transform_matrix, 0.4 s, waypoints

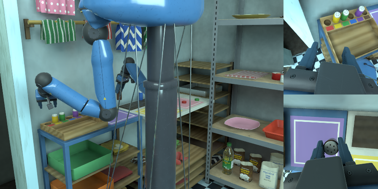R 479 -273 892, 41 9 -91, 22 -97 1, 35. L 388 309 936, 61 -36 -71, -50 -86 0, 60. Base. Camera -889 970 1323, 66 -71 -24, -74 -68 -1
right matrix: 0.884 0.224 0.409 0.479 0.208 -0.974 0.085 -0.273 0.418 0.009 -0.908 0.892; gripper: 0.035
left matrix: 0.612 -0.502 0.611 0.388 -0.352 -0.865 -0.359 0.309 0.708 0.004 -0.706 0.936; gripper: 0.060
base: 0.000 0.000 0.000

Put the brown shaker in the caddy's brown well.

right matrix: 0.801 0.470 0.372 0.500 0.429 -0.883 0.191 -0.182 0.418 0.007 -0.908 0.892; gripper: 0.001
left matrix: 0.612 -0.503 0.611 0.388 -0.352 -0.864 -0.359 0.309 0.709 0.005 -0.706 0.936
